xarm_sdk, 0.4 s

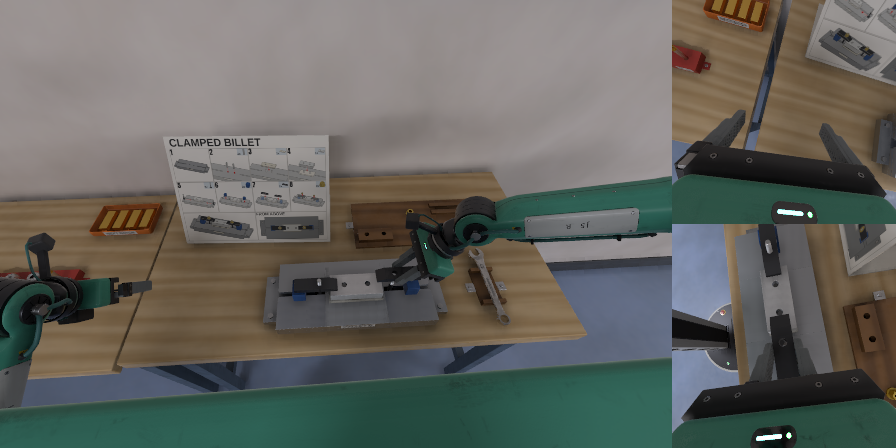R 428 -173 967, 0 51 -86, 100 -1 0, 30. L 410 430 1003, 51 3 -86, 6 -100 0, 110. Base. Head -4 52. Camera 129 -5 1544, 61 -4 -79, -7 -100 0
right.set_servo_cartesian([428.0, -172.6, 966.9, -179.9, -30.5, 89.6])
right.set_gripper_position(231)
left.set_servo_cartesian([409.9, 429.7, 1003.2, -179.9, -30.8, 3.4])
left.set_gripper_position(850)
base.move(0.0, 0.0, 0.0)
head.move(-3.9, 52.0)

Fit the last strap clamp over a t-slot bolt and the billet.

right.set_servo_cartesian([427.0, -172.9, 963.1, -180.0, -30.5, 89.6])
right.set_gripper_position(0)
left.set_servo_cartesian([409.2, 429.7, 1003.5, -180.0, -30.9, 3.4])
base.move(0.1, 0.1, 0.0)
head.move(-3.8, 51.9)
